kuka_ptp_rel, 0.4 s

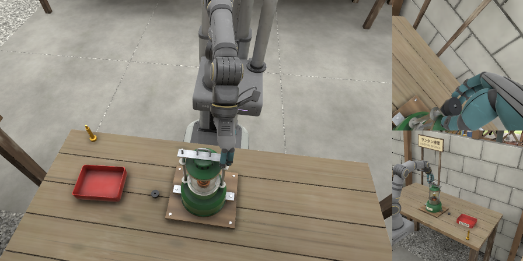R joints 27 12 37 92 -12 43 8, 547 56 289, -2 0 -100, 100 8 -2, 32, tips 12 17 104, 18 62 106, 3 61 105. Torso joints 475. Base. Camera 907 44 868, -59 -11 -80, -15 99 -2

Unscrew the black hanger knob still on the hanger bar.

PTP_REL {A1 -20.14, A2 10.77, A3 -8.77, A4 -14.43, A5 -23.31, A6 30.01, A7 55.08}
GRIP(32.4)
